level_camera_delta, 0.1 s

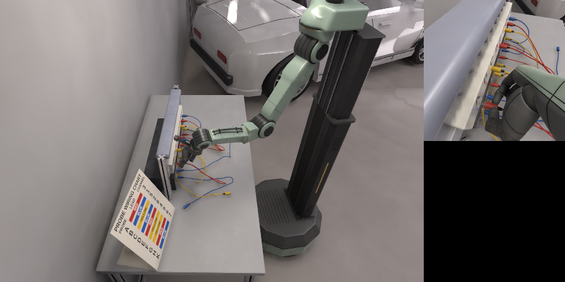R -165 1009 910, -46 85 -27, 8 34 94, 1, tips 22 40 129, 25 66 131, 8 54 76, -14 52 67. Base. Camera 1977, -1 68 73, 100 1 0

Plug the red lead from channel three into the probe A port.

R496500500500500500499t501509496i501492495m500500500r500500500 B500500500
